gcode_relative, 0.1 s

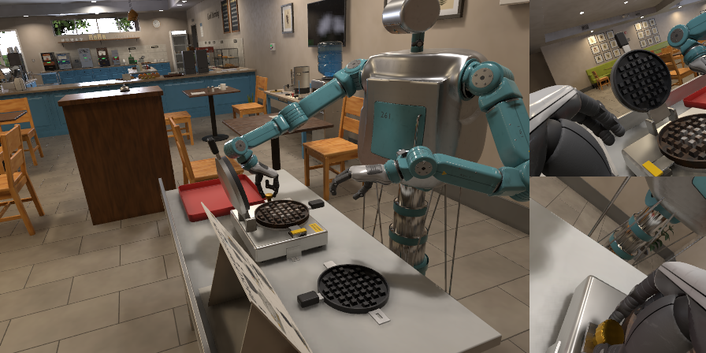R 468 -289 106, 0 0 -100, -84 55 1, 14, tips 16 27 124, 16 67 126, 7 45 63. L 442 69 220, 12 -58 -81, -81 42 -42, 56, tips 15 -11 125, 21 -82 126, 4 -83 125. Base. Camera 1176 738 652, -52 -77 -35, -81 58 -6

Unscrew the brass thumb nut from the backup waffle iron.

T1 G91 G1 X0.3 Y-0.2 Z0.4 A0.0 B0.0 C-3.5 S15.3
T1 M100 (thumb) -0.1 -1.8 0.3
T1 M100 (index) -0.3 1.2 0.5
T2 G91 G1 X0.0 Y0.0 Z0.0 A0.0 B0.0 C0.0 S56.2
